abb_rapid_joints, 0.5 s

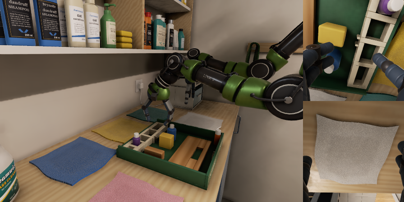R joints 13 29 74 41 -112 85, 620 -276 129, 0 0 -100, 9 -100 0, 126, tips 0 -75 146, 12 74 147, -12 74 147. L joints -17 23 82 -16 -68 -155, 652 72 114, 0 0 -100, 99 11 0, 59, tips 0 39 145, 12 -37 146, -12 -37 147. Torso joints 757. Base. Camera 371 696 386, 43 -86 -27, -89 -45 2
T_ROB_R: MoveAbsJ [12.9,29.3,74.4,41.1,-112.1,85.2], vmax, fine, tool0;
T_ROB_R: g_MoveTo 126.1;
T_ROB_R: Set_thumb [0.0,-74.8,145.6];
T_ROB_R: Set_index [11.5,73.6,146.7];
T_ROB_R: Set_middle [-11.5,73.6,146.7];
T_ROB_L: MoveAbsJ [-17.4,22.9,81.9,-16.4,-67.7,-155.1], vmax, fine, tool0;
T_ROB_L: g_MoveTo 58.8;
T_ROB_L: Set_thumb [0.0,38.5,145.2];
T_ROB_L: Set_index [11.5,-37.5,146.5];
T_ROB_L: Set_middle [-11.5,-37.4,146.5];
Set_torso [756.6];
Set_base [0.0,0.0,0.0];

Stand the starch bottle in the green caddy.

T_ROB_R: MoveAbsJ [12.9,29.4,74.3,41.1,-112.0,85.2], vmax, fine, tool0;
T_ROB_L: MoveAbsJ [-24.7,19.9,81.7,-18.4,-65.9,-151.4], vmax, fine, tool0;
T_ROB_L: g_MoveTo 59.4;
T_ROB_L: Set_thumb [0.0,38.8,145.2];
T_ROB_L: Set_index [11.5,-37.8,146.5];
T_ROB_L: Set_middle [-11.5,-37.7,146.6];
